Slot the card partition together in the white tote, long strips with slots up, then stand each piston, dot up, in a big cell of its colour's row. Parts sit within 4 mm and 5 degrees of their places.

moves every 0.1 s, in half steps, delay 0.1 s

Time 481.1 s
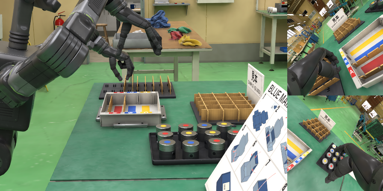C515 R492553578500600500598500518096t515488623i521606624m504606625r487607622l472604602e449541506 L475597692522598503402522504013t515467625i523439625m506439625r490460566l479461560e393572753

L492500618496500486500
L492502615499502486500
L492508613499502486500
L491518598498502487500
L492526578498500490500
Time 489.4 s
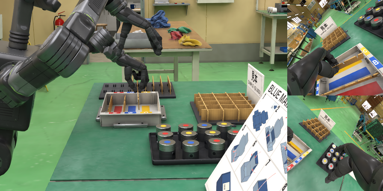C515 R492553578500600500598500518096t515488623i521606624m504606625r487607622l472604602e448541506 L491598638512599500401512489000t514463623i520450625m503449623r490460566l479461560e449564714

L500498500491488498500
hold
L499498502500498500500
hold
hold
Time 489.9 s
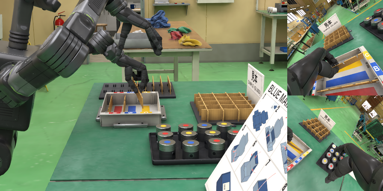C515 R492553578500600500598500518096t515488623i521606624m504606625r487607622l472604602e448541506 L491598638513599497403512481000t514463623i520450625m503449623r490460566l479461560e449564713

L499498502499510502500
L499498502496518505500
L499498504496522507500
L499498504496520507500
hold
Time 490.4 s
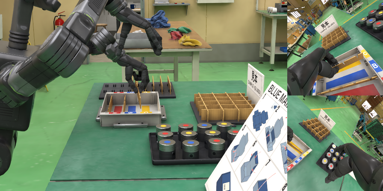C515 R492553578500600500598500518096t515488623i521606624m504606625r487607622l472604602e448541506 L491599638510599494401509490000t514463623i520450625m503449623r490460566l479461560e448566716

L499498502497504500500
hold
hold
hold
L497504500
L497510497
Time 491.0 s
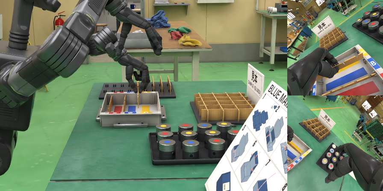C515 R492553578500600500598500518096t515488623i521606624m504606625r487607622l472604602e448541506 L491598638508599492400507495000t514463623i520450625m503449623r490460566l479461560e447567718

L497514497
L497514500
L497510500
L498508499
L498506496
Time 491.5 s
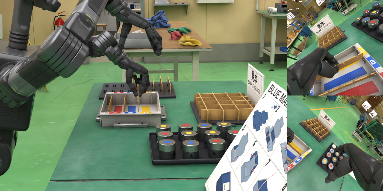C515 R492553578500600500598500518096t515488623i521606624m504606625r487607622l472604602e448541506 L491602638508599492400507495000t514463623i520450625m503449623r490460566l479461560e447569717

L498506499499500502500
L497504500497500500500
L497506503494500500500e494502510
L497506503
L497508503496500499500
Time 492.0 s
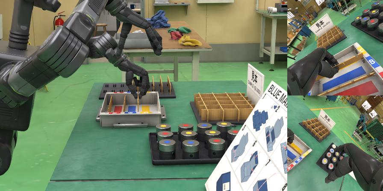C515 R492553578500600500598500518096t515488623i521606624m504606625r487607622l472604602e449541506 L491604637507599490400507495000t514463623i520450625m503449623r490460566l479461560e446570719

L497514503496500499500
L499518504
L497524503
L499526502
L497528500
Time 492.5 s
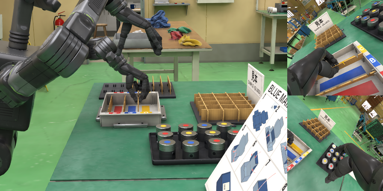C515 R492553578500600500598500518096t515488623i521606624m504606625r487607622l472604602e448541506 L491609638507599488400507495000t514463623i520450625m503449623r490460566l479461560e446574720

L497524500
L497520500
L499514502
L499508502
hold
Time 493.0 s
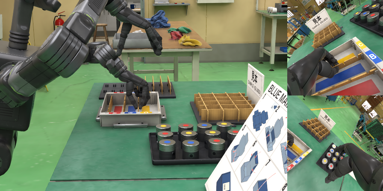C515 R492553578500600500598500518096t515488623i521606624m504606625r487607622l472604602e448541506 L491614638507599488400507495000t514463623i520450625m503449623r490460566l479461560e446577720

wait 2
Lt501495498i500504498m500499500
Lt500501500i500501500m500501500
L499496502i500499500m500499500
L497492500t500502500i500498500m500499500
L497482500t500502500i500498500m500497500
L496470502i499497500
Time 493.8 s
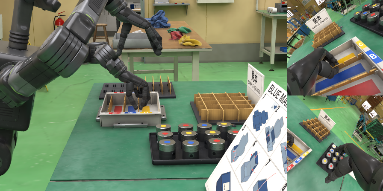C515 R492553578500600500598500518096t515488623i521606624m504606625r487607622l472604602e448541506 L491614638507599488400507495002t514465623i520448625m503447623r490460566l479461560e446577720

L497452503m500497500
L496436510t501500501i501493500m501496501e495462506
L494430540500500503500t501500501i503493500m502495501
L491436574503502505500
L487456603503502508500t501501501i502497501m502497501
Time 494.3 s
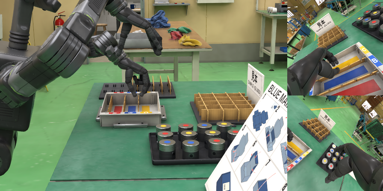C515 R492553578500600500598500518096t515488623i521606624m504606625r487607622l472604602e449541506 L490599645506599489400505495011t514467624i522440625m505441624r490460566l479461560e441569725

L485476614503502508500
L482490620505500507500i501500500e416506575
L482496620505500507500i501500500e414504565
L484498619506500508500e415506558
L485498620505502510500e417510549
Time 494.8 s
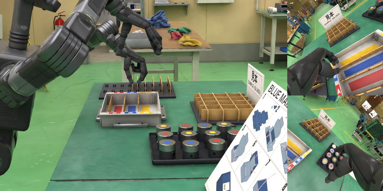C515 R492553578500600500598500518096t515488623i521606624m504606625r487607622l472604602e448541506 L487597671500600492400499496013t515468625i524439625m506440625r490460566l479461560e426569739

L485498617505502510500e422510541
L484498619505500507500e422510535
L482498617505500507500e424506529
L484498619506500508500
L485502617506502508500
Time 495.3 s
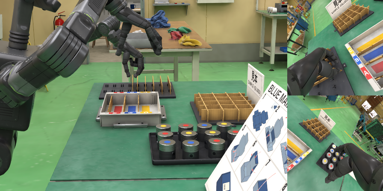C515 R492553578500600500598500518096t515488623i521606624m504606625r487607622l472604602e448541506 L482597704492600496400492497013t515468625i524439626m506440625r490460566l479461560e402571750

L485506614506502508500
L485514602505500507500
L487520582503500505500
L491528553
L495528530502500501500
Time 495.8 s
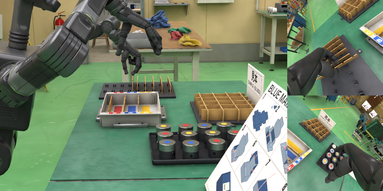C515 R492553578500600500598500518096t515488623i521606624m504606625r487607622l472604602e449541506 L479601727486599499401486497013t515468625i524439626m506440625r490460566l479461560e391574753

L498518509502500501500
L499504502
hold
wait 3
L498498496
hold
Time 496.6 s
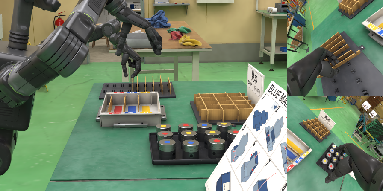C515 R492553578500600500598500518096t515488623i521606624m504606625r487607622l472604602e449541506 L479604729486599499401486497013t515468625i524439626m506440625r490460566l479461560e391574753

L498496496
hold
hold
L498498499
L498504499
L500514497
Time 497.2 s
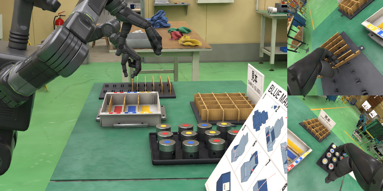C515 R492553578500600500598500518096t515488623i521606624m504606625r487607622l472604602e449541506 L479604728486599499401486497013t515468625i524439626m506440625r490460566l479461560e391575753

L498518499
L498518499
L498512499
L498508499
L499502502
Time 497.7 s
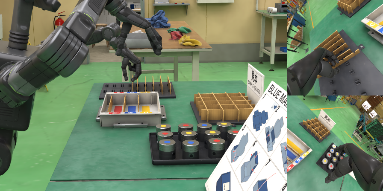C515 R492553578500600500598500518096t515488623i521606624m504606625r487607622l472604602e449541506 L479608728486599499401486497013t515468625i524439626m506440625r490460566l479461560e390575753

L498500509
L497500519
L498500530
L496500531
L498500527
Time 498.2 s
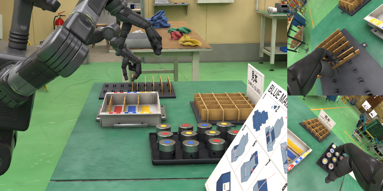C515 R492553578500600500598500518096t515488623i521606624m504606625r487607622l472604602e449541506 L479608733486599499401486498013t515468625i524440625m506440625r490460566l479461560e389576753

L497498519i500498500
L498492509
L498486509501500498500
L500478516
L501478533501502496500
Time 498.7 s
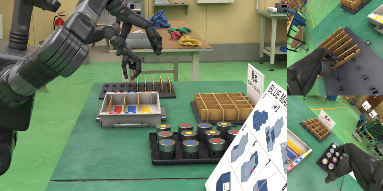C515 R492553578500600500598500518096t515488623i521606624m504606625r487607622l472604602e449541506 L479606737486599500401486497014t515468625i524438625m506440625r490460566l479461560e388575753

L502484555501504493500i500501500
L504492575501504490500
L504496583501504487500
L504496581501504487500
L502496574501504487500
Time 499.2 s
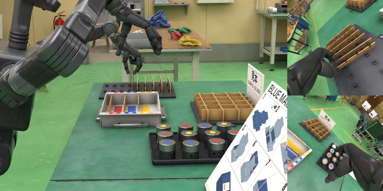C515 R492553578500600500598500518096t515488623i521606624m504606625r487607622l472604602e449541506 L481604753494600500400494501013t515468625i524439625m506440625r490460566l479461560e385576754

L502498555e494494500
L503498540501502493500
L502496525
hold
hold
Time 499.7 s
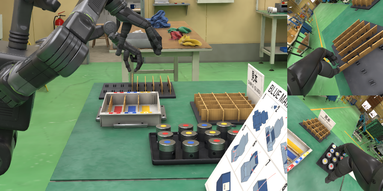C515 R492553578500600500598500518096t515488623i521606624m504606625r487607622l472604602e449541506 L482605765500600500400500503013t515468625i524439625m506440625r490460566l479461560e384575754

hold
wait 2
L497510497
L495522496
L495530496
L497530497
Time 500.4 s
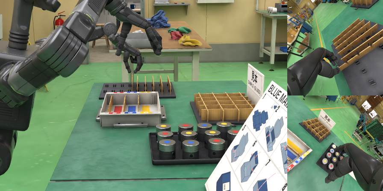C515 R492553578500600500598500518096t515488623i521606624m504606625r487607622l472604602e449541506 L481608765500600500400500503013t515468625i524439625m506440625r490460566l479461560e383576754

L498522499
L498516499
hold
hold
hold
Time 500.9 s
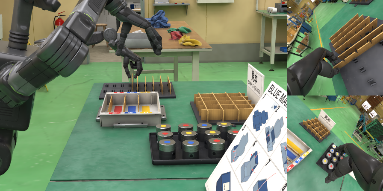C515 R492553578500600500598500518096t515488623i521606624m504606625r487607622l472604602e449541506 L481613765500600500400500503013t515468625i524439625m506440625r490460566l479461560e382576754

Lt501491499i497507500m498508499
hold
Li498508499
Lm500503499
Lt500496499i500505498m500503498
Lt500493498i499507496m500504497
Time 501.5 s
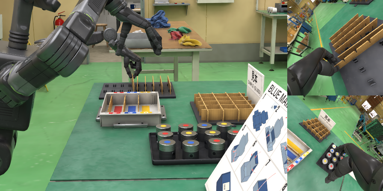C515 R492553578500600500598500518096t515488623i521606624m504606625r487607622l472604602e449541506 L481613765500600500400500503000t516461625i521446625m504447624r490460566l479461560e382576754

Lt500491497i499508496m500505497
Lt500488496i499509496m501505497
Lt500486495m501505498
Lt501484495i499510497
hold
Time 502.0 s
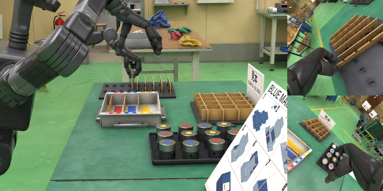C515 R492553578500600500598500518096t515488623i521606624m504606625r487607622l472604602e449541506 L481613765500600500400500503000t515461624i521447624m505448623r490460566l479461560e382576754

hold
hold
L500484497
L500466497
L498442496
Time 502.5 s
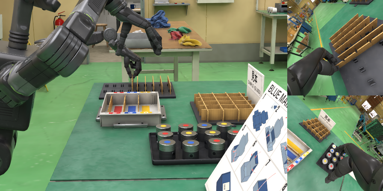C515 R492553578500600500598500518096t515488623i521606624m504606625r487607622l472604602e449541506 L481611765500600500400500503000t515461625i520447625m505448624r490460566l479461560e383576754

L499428492
L506432460
L515446425498500499500
L523466398
L524482391
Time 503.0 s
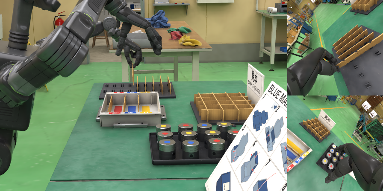C515 R492553578500600500598500518096t515488623i521606624m504606625r487607622l472604602e449541506 L483597755500600500400500503000t515461625i520447625m505448624r490460566l479461560e387574753

L525492386499502502500e532494496
L524496388497502500500e537492495
L524496388
L522498389497500500500
L524498388497500500500
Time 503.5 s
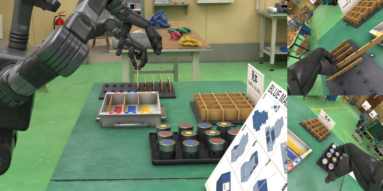C515 R492553578500600500598500518096t515488623i521606624m504606625r487607622l472604602e448541506 L490596727500600499400500503000t515461625i520447625m505448624r490460566l479461560e396573752

L524498388
L524498388497502500500e565492480
L524496388e571486474
L524496388
L524496388498500499500
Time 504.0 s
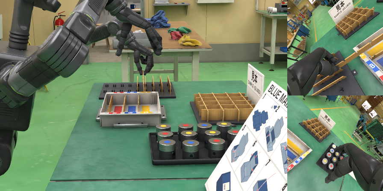C515 R492553578500600500598500518096t515488623i521606624m504606625r487607622l472604602e449541506 L496596700500600497400500504000t515461625i520447625m505448624r490460566l479461560e413571746

L524500391
L524502391496500499500
L520504401e566490455
L516506418
L510508443
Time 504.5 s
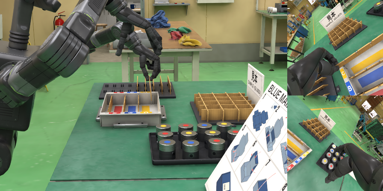C515 R492553578500600500598500518096t515488623i521606624m504606625r487607622l472604602e449541506 L502597673500600495400500504000t515461625i520447625m505448624r490460566l479461560e431569736

L506512463
L502508483
L500502494
hold
hold
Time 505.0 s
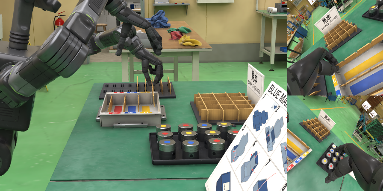C515 R492553578500600500598500518096t515488623i521606624m504606625r487607622l472604602e449541506 L504599666500600495400500504000t515461625i520447625m505448624r490460566l479461560e434570733

hold
hold
L497498503
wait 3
L500502500497502503500
L500506500495502506500
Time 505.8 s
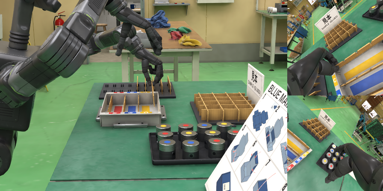C515 R492553578500600500598500518096t515488623i521606624m504606625r487607622l472604602e449541506 L504599667500600494400500504000t515461625i520447625m505448624r490460566l479461560e434570733

L502508501495502509500
L500506500496500507500
L500508500
L497512500499500502500
L497512503
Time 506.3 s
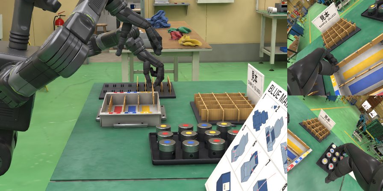C515 R492553578500600500598500518096t515488623i521606624m504606625r487607622l472604602e449541506 L504601666495599492400495505000t515461625i520447625m505448624r490460566l479461560e434571733

L499508504
L499504504
L497504503503500500500
L497504500
L498504499506500500500
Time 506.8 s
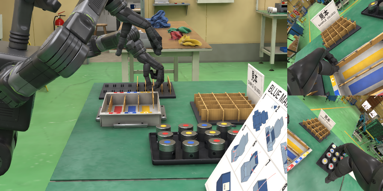C515 R492553578500600500598500518096t515488623i521606624m504606625r487607622l472604602e449541506 L504604667494600492400495505000t515460625i520447625m505448624r490460566l479461560e434572733

L498504499
L498506499506500500500
L497510500
L497516500
L496520499501500490500
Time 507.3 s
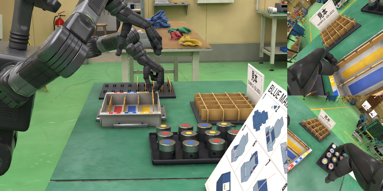C515 R492553578500600500598500518096t515488623i521606624m504606625r487607622l472604602e449541506 L504606667494600496400495505000t515460625i520447625m505448624r490460566l479461560e435573732

L494520500501500477500
L492518501501500469500
L492514501501500466500
L492512501501500466500e472520520
L492512501499500467500t499497498i501501499m499500500
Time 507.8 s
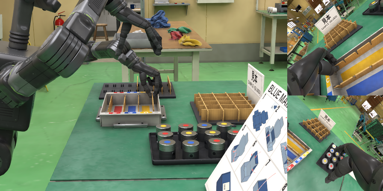C515 R492553578500600500598500518096t515488623i521606624m504606625r487607622l472604602e449541506 L504611667516599497401516505000t515460625i520447625m505447624r490460566l479461560e430578736

L492512501501500469500t499495497i502500499m499501499
L494512500499500470500t499494496i502499500m498502499
L494508500500500473500t499492495i501502498m499503498
L494508500499500477500t500490496i499505497m500505498
L496506502501500487500t500489497i498508496m502506497
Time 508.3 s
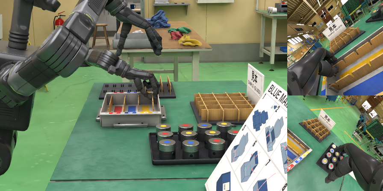C515 R492553578500600500598500518096t515488623i521606624m504606625r487607622l472604602e448541506 L503613667540591497409540505000t515460623i523445625m502446624r490460566l479461560e424584740

hold
L500500500t499498501i498504500m502502499
L500500500500500500500t499497501i498507499m502503499
Lt500496501m501505499
Lt500493500i499509498m501506498
